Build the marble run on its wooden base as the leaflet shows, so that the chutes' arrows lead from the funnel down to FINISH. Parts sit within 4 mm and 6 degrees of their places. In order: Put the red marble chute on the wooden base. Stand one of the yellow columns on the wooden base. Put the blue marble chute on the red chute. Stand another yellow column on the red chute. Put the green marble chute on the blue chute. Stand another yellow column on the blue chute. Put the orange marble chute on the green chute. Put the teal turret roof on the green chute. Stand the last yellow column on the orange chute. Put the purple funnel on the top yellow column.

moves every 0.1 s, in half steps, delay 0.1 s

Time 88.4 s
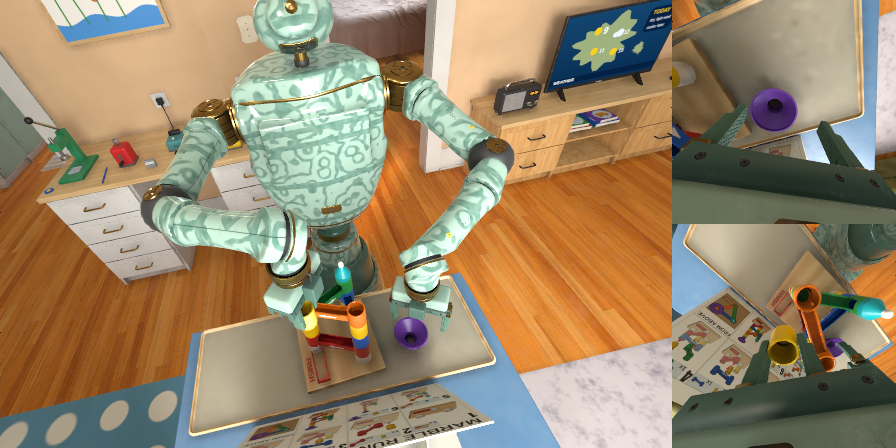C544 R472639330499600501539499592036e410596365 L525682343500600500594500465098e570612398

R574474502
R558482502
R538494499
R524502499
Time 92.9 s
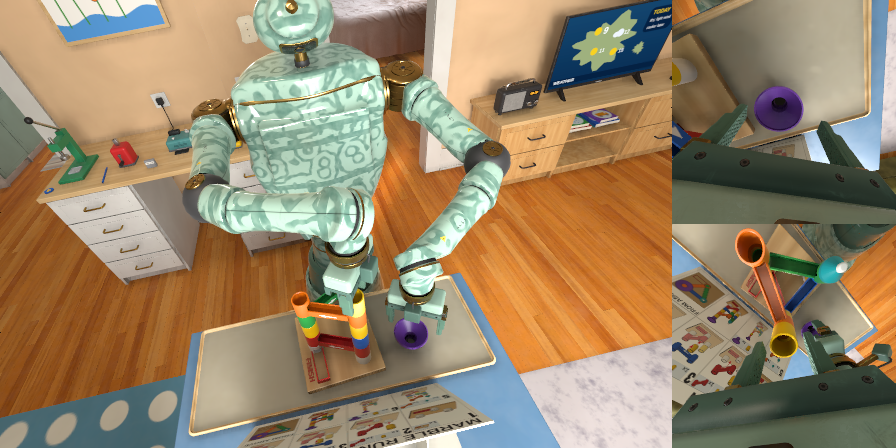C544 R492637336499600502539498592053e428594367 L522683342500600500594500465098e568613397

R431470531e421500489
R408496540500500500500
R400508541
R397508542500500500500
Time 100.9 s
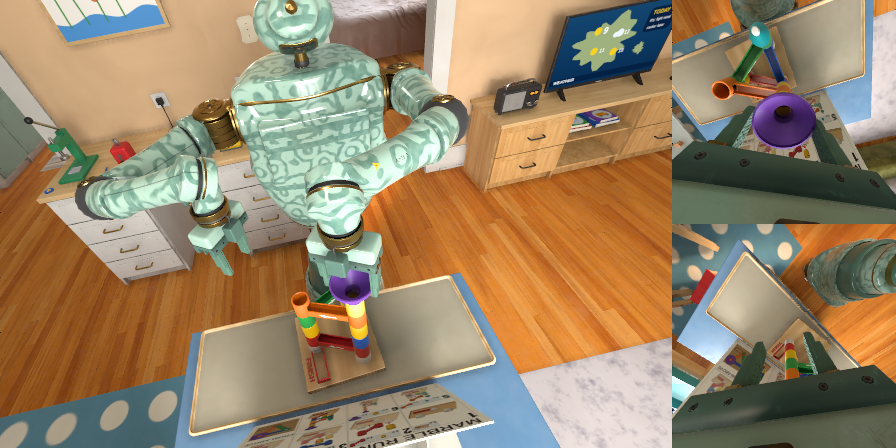C544 R431634362500600500539500592053e363598383 L490627334499600500594500465078e539581387

hold
hold
L500506500500500498517
hold
L500502500500500500500
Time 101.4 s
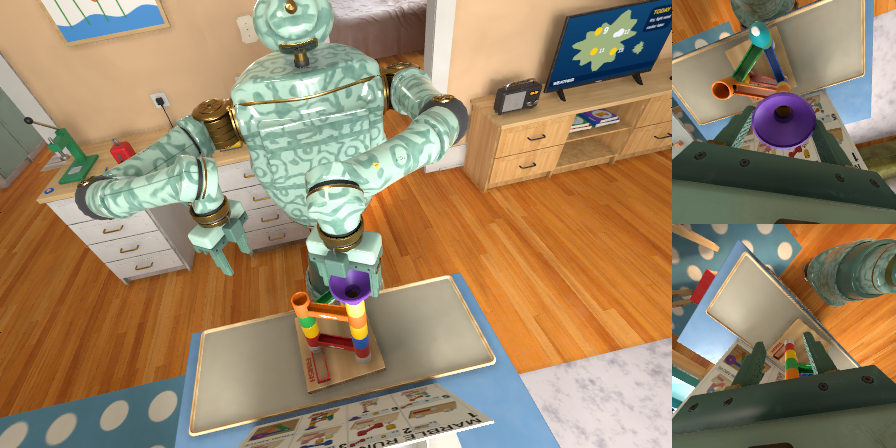C544 R431635362500600500539500592053e363598383 L491627334500600499594500465079e539581387

hold
L500490502
L500478502
L505464511
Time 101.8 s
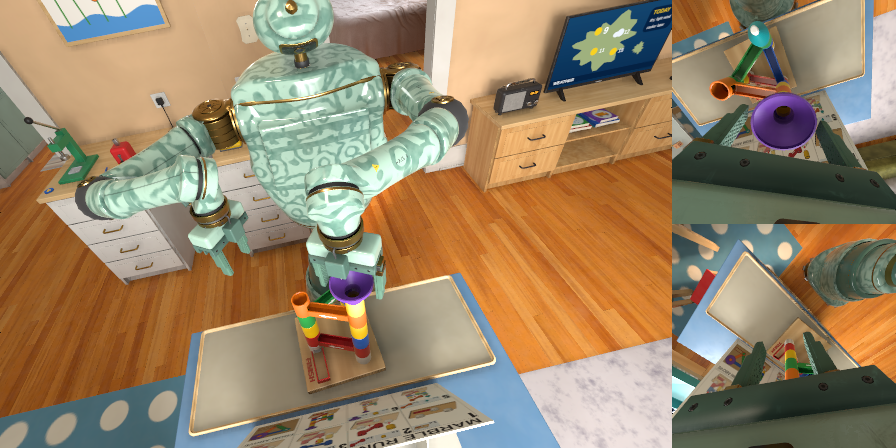C544 R431635362500600500539500592053e363598383 L491628334500600500594500465095e539581387

L513450524
L526454548
R502498502 L538476574
L550496594502500500500
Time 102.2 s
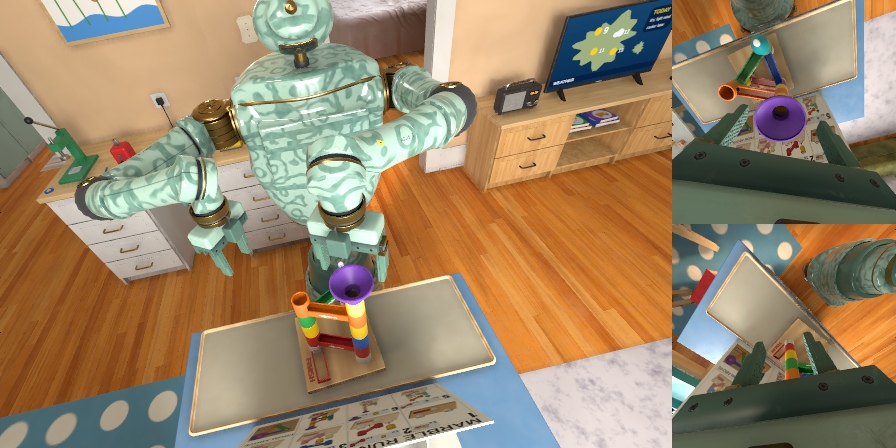C544 R431635362500600500539500592053e363598383 L493619338500600499594500465095e544575389

L553502598
L551502598
L548504593
L541502582
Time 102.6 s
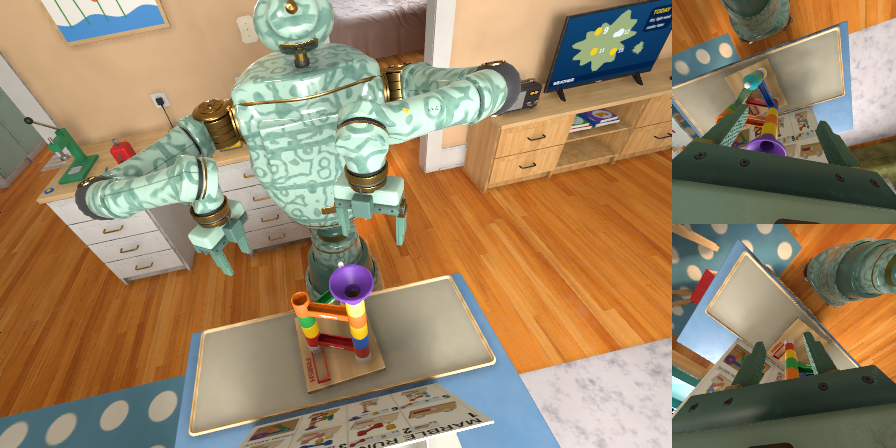C544 R431634362500600500539500592053e363598383 L503619358500600498594500465095e565572396

L535502571
L527500554
L519500535
L509500521
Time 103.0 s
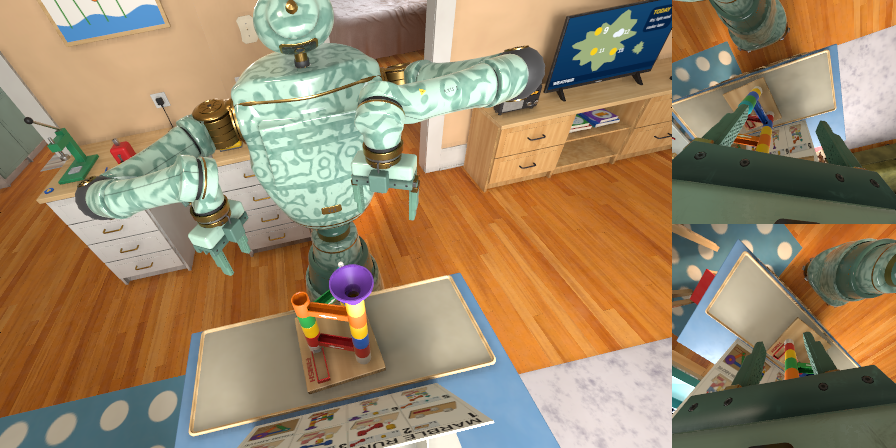C544 R431634362500600500539500592053e363598383 L510619371500600499594500465095e576570404

hold
L502500502
L500500500502500500500
hold
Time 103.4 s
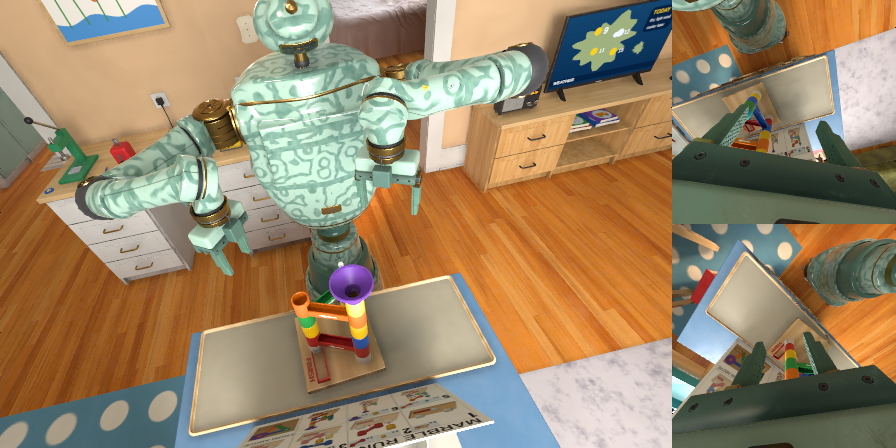C544 R431634362500600500539500592053e363598383 L512619375500600499594500465095e578570405

L500500502
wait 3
L502500502
hold
hold
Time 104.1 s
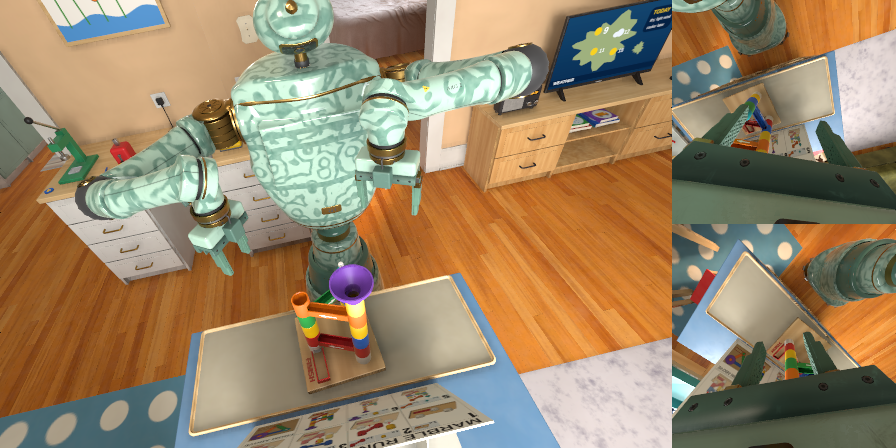C544 R431634362500600500539500592053e363598383 L512619375500600500594500465095e578570405

hold
hold
hold
hold
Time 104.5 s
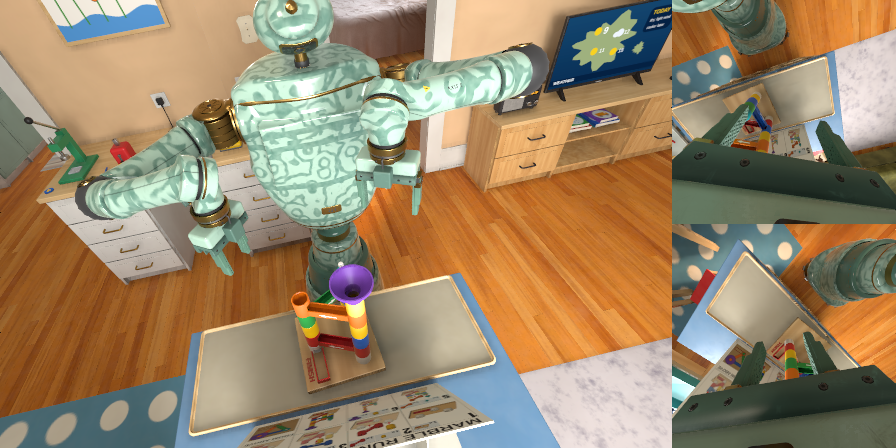C544 R431634362500600500539500592053e363598383 L513619375500600500594500465095e578570406

hold
hold
hold
